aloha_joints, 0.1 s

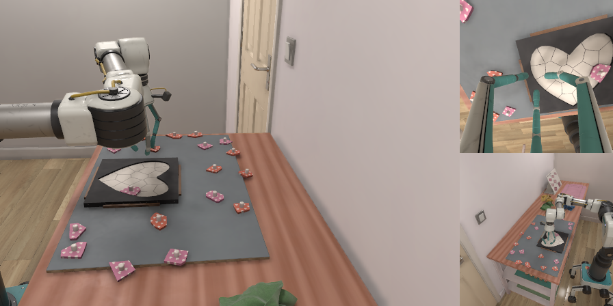R joints 102 17 -81 113 92 -97 -122, 527 79 72, 4 3 -100, -79 -61 -5, 41, tips 0 -27 199, 23 14 199, -24 14 199. Torso joints 208. Base. Camera 456 -968 535, 29 86 -42, 95 -30 4
[1.779, 0.300, -1.408, 1.975, 1.610, -1.698, -2.127, 0.24, 0.000, -0.027, 0.199, 0.023, 0.014, 0.199, -0.024, 0.014, 0.199, 0.208, 0.000, 0.000, 0.000]

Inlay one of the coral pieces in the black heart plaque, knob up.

[1.796, 0.123, -1.432, 1.747, 1.608, -1.691, -2.175, 0.23, 0.000, -0.027, 0.199, 0.023, 0.014, 0.199, -0.024, 0.014, 0.199, 0.208, 0.000, 0.000, 0.000]
